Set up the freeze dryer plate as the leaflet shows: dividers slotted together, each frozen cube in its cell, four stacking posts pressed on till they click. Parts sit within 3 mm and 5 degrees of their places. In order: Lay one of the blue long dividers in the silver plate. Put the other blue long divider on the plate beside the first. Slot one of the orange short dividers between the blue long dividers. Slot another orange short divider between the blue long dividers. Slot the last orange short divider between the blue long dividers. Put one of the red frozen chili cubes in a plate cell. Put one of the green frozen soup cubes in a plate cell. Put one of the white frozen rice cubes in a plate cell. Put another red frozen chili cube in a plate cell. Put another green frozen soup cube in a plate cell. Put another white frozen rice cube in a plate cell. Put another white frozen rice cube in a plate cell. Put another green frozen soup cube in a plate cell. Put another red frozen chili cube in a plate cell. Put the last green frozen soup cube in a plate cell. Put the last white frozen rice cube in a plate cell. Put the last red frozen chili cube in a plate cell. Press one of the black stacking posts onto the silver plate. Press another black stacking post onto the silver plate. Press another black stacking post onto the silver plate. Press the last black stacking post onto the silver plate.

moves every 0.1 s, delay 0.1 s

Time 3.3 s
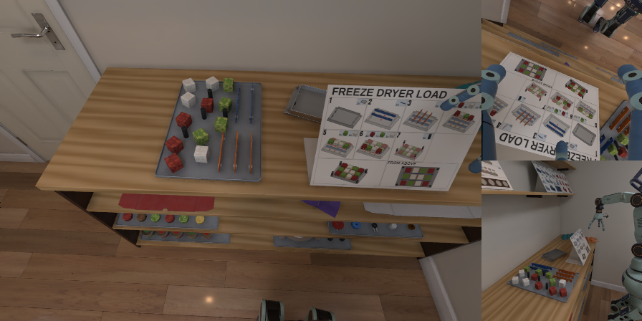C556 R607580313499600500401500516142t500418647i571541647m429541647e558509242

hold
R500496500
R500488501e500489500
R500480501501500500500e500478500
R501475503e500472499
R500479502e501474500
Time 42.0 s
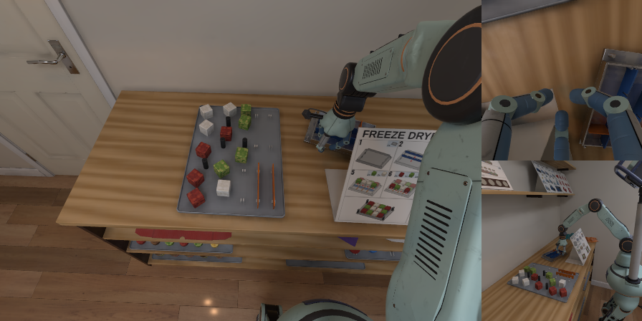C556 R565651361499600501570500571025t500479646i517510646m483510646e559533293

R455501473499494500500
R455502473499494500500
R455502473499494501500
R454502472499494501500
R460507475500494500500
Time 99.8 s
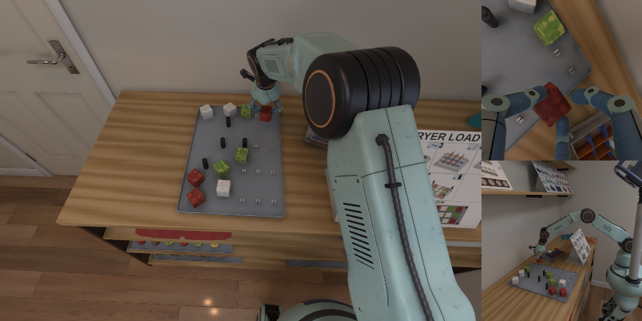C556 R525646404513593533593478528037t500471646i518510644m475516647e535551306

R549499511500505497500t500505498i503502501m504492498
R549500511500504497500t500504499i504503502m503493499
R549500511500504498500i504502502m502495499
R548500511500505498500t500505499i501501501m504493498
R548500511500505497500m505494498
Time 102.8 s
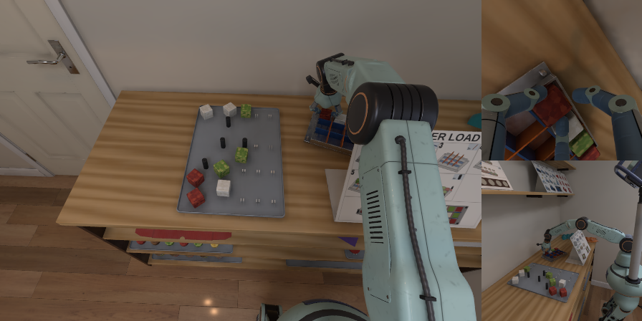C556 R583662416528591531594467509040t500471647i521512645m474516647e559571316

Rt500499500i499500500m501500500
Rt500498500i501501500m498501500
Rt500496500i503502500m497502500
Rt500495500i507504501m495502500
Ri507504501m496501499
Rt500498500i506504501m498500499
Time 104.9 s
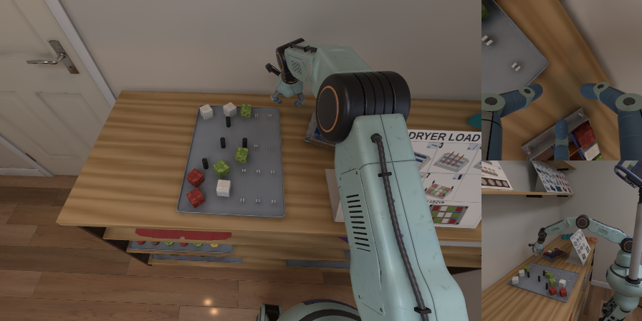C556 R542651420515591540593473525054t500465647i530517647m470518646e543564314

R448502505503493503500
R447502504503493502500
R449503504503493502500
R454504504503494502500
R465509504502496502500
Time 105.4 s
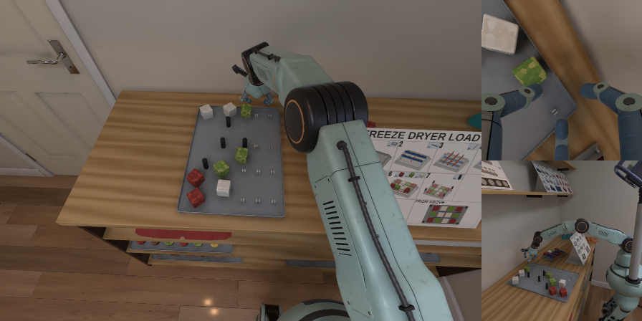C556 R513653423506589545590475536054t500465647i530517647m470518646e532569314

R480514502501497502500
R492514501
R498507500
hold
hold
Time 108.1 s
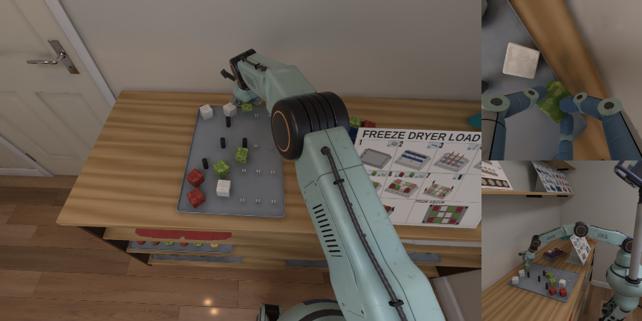C556 R505655423503588547589476539028t500471647i508504640m479517646e527575315

R533477488498490498500t500506498i508505504m501492499
R545490484497486498500t500505498i506504502m503495498
R550497483498484498500t500504499i505503502m504497499
R550499483498484498500t500503499i504502501m504497498
R550500483498484498500
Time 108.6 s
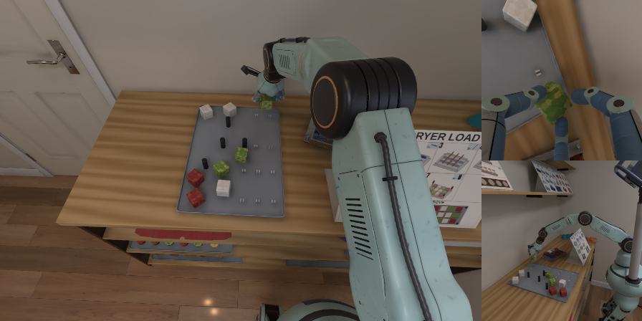C556 R525646416496589545577474559040t500470647i519511645m473516647e539556309

R549500483498484498500t500504499
R550500482498484498500t500505499i499499500m506494498
R549500482499484499500t500507498i496497498m509493497
R550500482500484499500t500508498i495497498m509492497
R550501482500484498500t500507498i497498499m507493497
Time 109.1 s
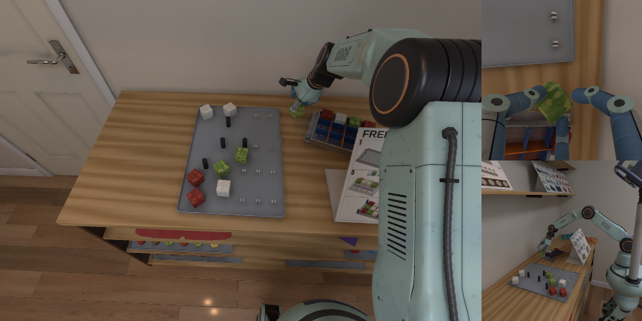C556 R552646406485590540555474579038t500470647i519511645m474516647e555547305

R549500483500483498500t500505498i501501500m504493498
R549500483500483499500t500504499i503502502m503494499
R550500483501484499500t500503499i504502502m502495499
R551501482502484499500i503502501m502496499
R550500483502484499500t500503499i503502500m502496499
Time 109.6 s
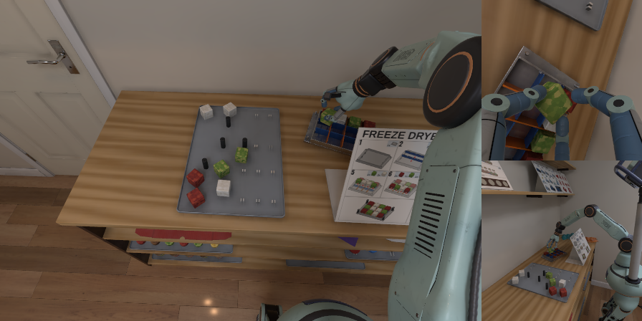C556 R580646397475590536528471591040t500470647i520511646m474516647e571546302

R549500483502484500500m502497499
R549501483502484500500m503496499
R547502483502485500500t500506498i497498499m507494497
R543502484503486500500t500509497i493496498m510492496
R534505488502489500500t500510497i492495497m512491495
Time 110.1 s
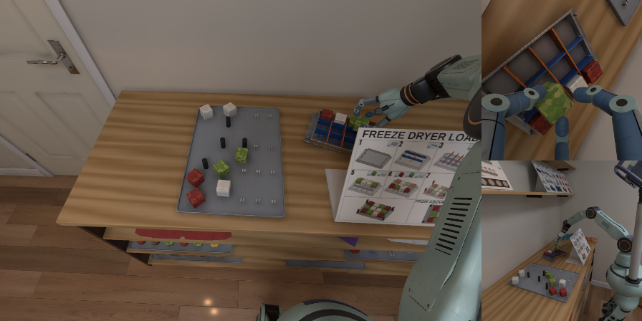C556 R606646387465588531500466594040t500470647i521512645m474516647e588551299

R521511493501493500500t500509497m510491496
R509512497t500507498i499499500m507491497
R503506499500499499500t500505499i503502502m504491498
Rt500504499i505503502m502493499
Rt500503499i505503502m501494499
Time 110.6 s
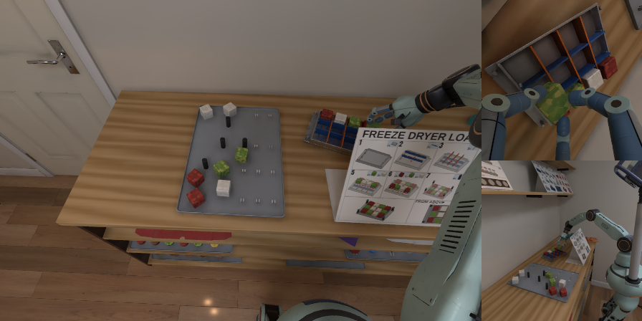C556 R614650384462588530491465593036t500470647i516509644m475516646e595558299

Ri504503501m502495499
Rt500503499i503502501m502496499
Rm502497499
R500501500501500502500t500505499i500499500m504495498
R501504499503499504500t500506498i497498499m507494497
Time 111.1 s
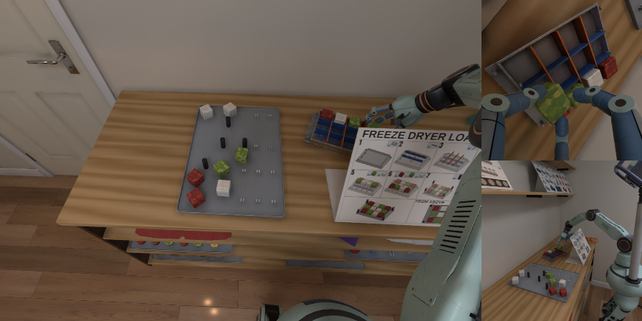C556 R614650384462588530491465593041t500470647i521512645m473516647e595557299

R502506499503498505500t500507498i496498499m508494497
R502506499503498506500t500506498i497499499m507494498
R501507499504498506500i499500499m505494498
R501510499504499505500t500504499i502501501m503494499
R501511499502499503500m502495499
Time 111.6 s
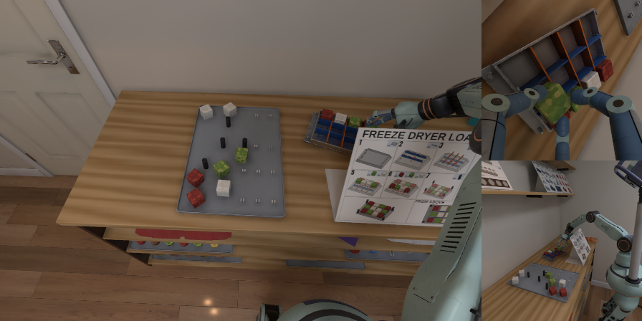C556 R614653384452581534492458590038t500470647i518511644m474516646e599562299

R500513500t500503499i503502501
R500514500m502496499
R500514500t500503499i502501500
R500510500i501500500m503496499
Rt500506498i497498499m507494497
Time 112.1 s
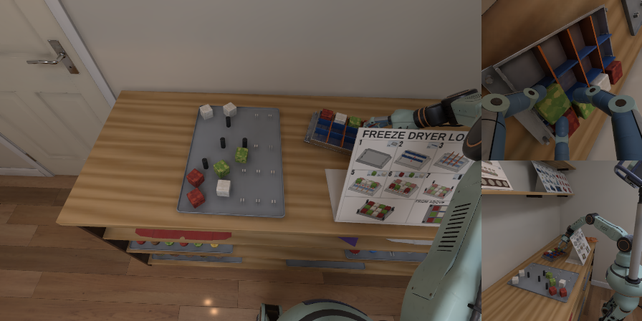C556 R615660383451580534492457590041t500470647i521512645m473516647e601567300

Rt500507498i495497499m509493497
Rt500508498i495497498
Rt500507498
Rt500506499i501500500m505493498
Rt500504499i503502501m503493498
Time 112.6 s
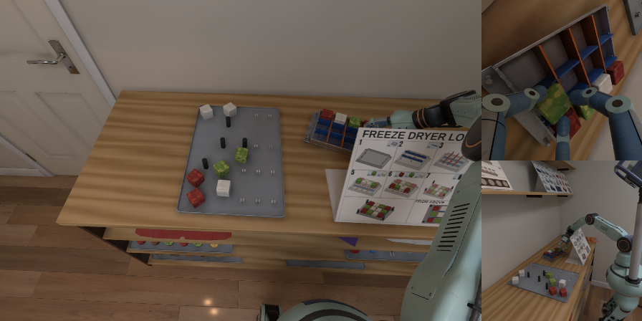C556 R614661384451580534492457590036t500471647i516509644m475517647e601568301

R500499499500500501500t500503499i504503502m502495499
R500498499t500503499i504503502m501496499
R501499500499501502500t500503499i503502501
R501501500t500503499m502497499
R501502500499500501500
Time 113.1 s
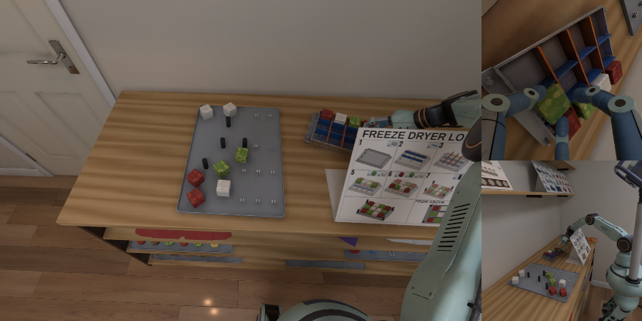C556 R615661383449579534494458590041t500470647i521513646m473516647e601568301

Rt500504499i499499500m505495499
Rt500506498i496498498m507494497
Rt500507498i495497498m509493497
Rt500506498i497498499m507494497
Rt500503499i500500501m503497499
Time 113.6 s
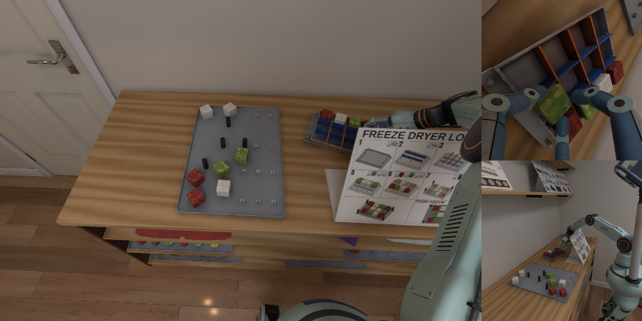C556 R615661383449579533494458591038t500470647i518511644m474516646e602569301

Rt500499500i503502501m499500500
Rt500497500i505503501m497501500
Rt500496500i506503500m495501500
Rt500495500i508505501m495502500
Rt500497500i507504501m496501500
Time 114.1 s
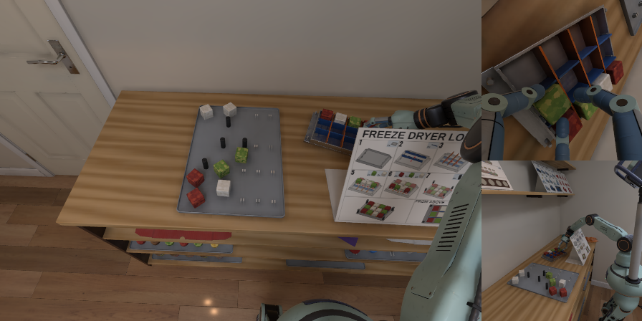C556 R615661383449579533494458591046t500467647i523513645m471518647e602569301

Ri506503501
hold
R500499500
R500497500
R500490500
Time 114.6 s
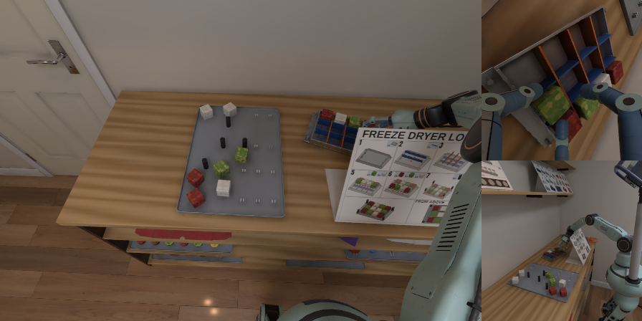C556 R615660383449579533494458591055t500465647i529517646m468519647e602569301

R499481499m502499500
R491477498
R476477497499499499500
R462483496498498498500
R453490494498498498500
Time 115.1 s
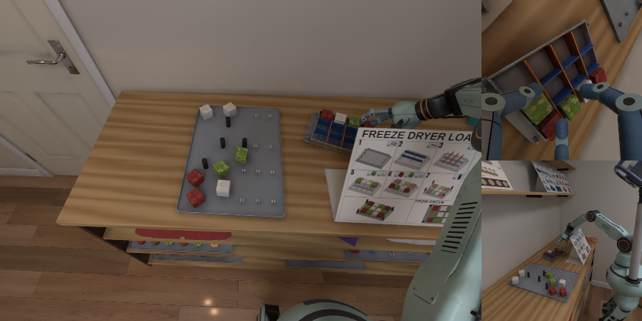C556 R607650382449580532493459591054t500465647i529517646m469518647e598560299

R450496493498497498500
R450498492498497498500
R449498491497497498500
R449498491497497497500
R449498490498497497500
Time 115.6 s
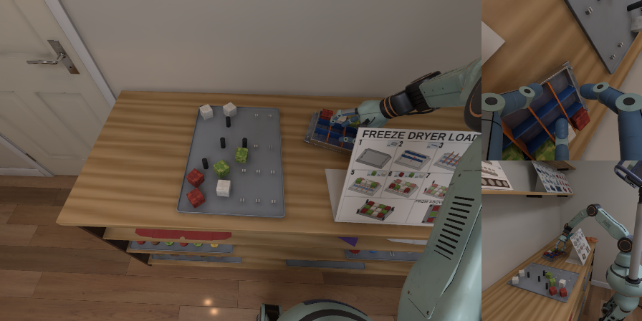C556 R580648378452583527487463592054t500465647i529517646m470518647e583545297

R450499489498497498500
R451499489498497498500
R450499488497497498500
R451499487497498498500
R452500486498498498500
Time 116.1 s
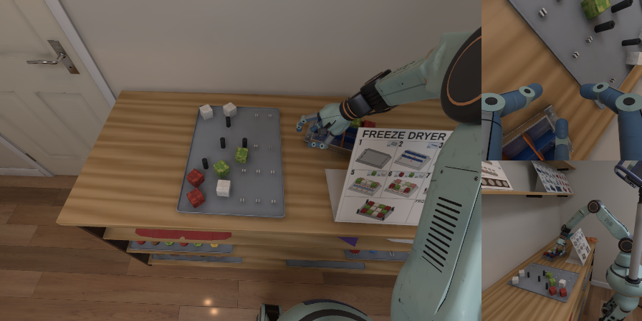C556 R552648372455587521480468593054t500465647i529517646m470518647e568537295

R451500484498497498500
R451500483498497498500
R453501482498497499500
R453502479498497499500
R454503477498498498500
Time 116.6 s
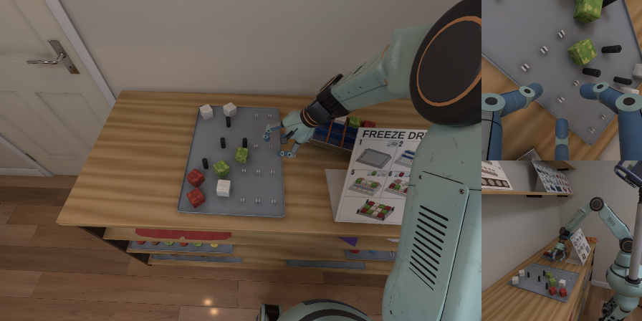C556 R526649362457589515475472593054t500465647i529517646m470518647e554531291

R455503475497498498500
R456504473497497499500
R458504472498497499500
R459504472498498499500
R457504471498498498500
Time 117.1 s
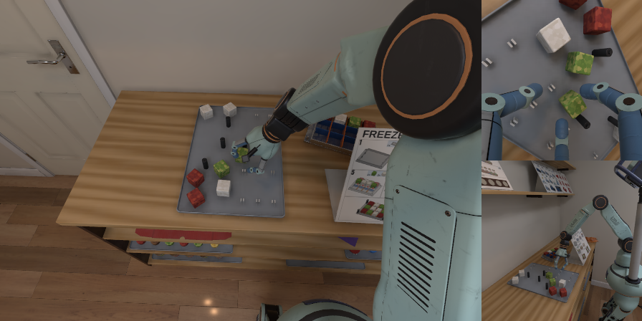C556 R502651347460591510470477592054t500465647i529517646m470518647e542528286

R459505473498497498500
R463507476498497499500
R473511482
R486515490499499500500
R495514496
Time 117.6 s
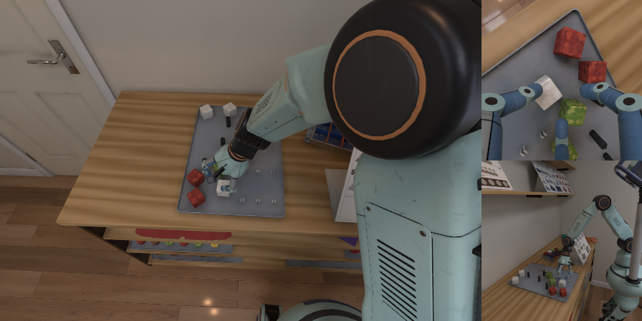C556 R483655335463593506466480592054t500465647i529517646m470518647e531527283

hold
R500501500
hold
hold
hold
R500507501t500499500i502501501m499500500
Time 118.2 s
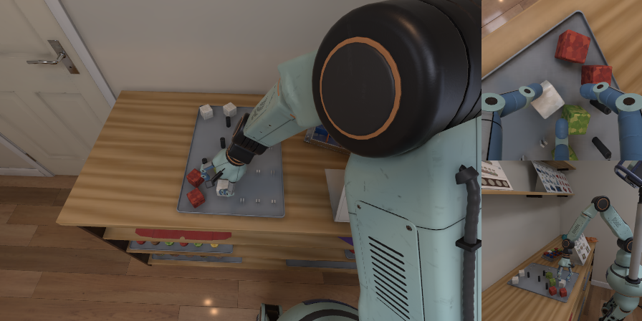C556 R482658334463593505465481592054t500465647i529517646m470518647e529529285

R500513501500499500500
R500515502i502501500
R501513502499499500500
R501508500
hold
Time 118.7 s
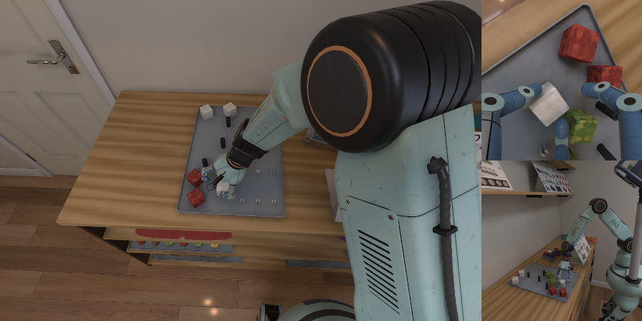C556 R482664335463593504464481591056t500464647i531518647m469518647e528533289

hold
hold
Rt500506500i496498500m504498500
hold
Rt500506500i496498500m504498500
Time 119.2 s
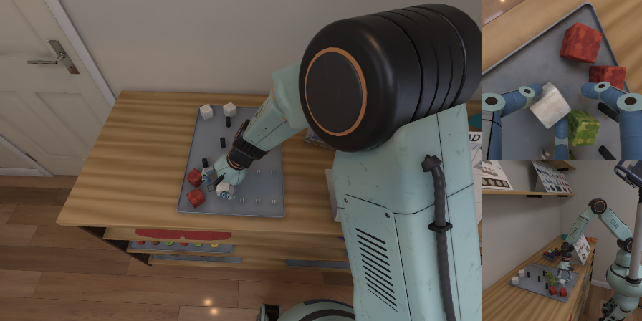C556 R483664335462593504464482591052t500466647i530517646m470517647e528533289

Rt500504500i496498500m504498500
Rt500507498i494496498m507496498
Rt500518493i480488491m521487490
R500498500t500526487i471483483m531480481
R500488500t500520491i481489490m524482487
